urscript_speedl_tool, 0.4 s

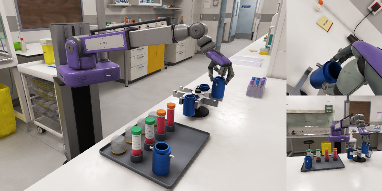R 332 274 864, 0 100 0, 82 0 -58, 46, tips 16 16 122, 24 77 123, 7 77 123, -8 29 64, -17 31 56. Base. Camera 454, 0 37 93, 100 0 0

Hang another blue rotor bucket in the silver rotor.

speedl(in_tool([-0.001, -0.001, 0.126, 0.00, 0.00, 0.00]), a=5)
rq_move(169)
set_thumb([0.000, 0.000, 0.000])
set_index([0.000, 0.000, 0.000])
set_middle([0.000, 0.000, 0.000])
set_ring([0.000, 0.000, 0.000])
set_little([0.000, 0.000, 0.000])
set_base([0.000, 0.000, 0.000])
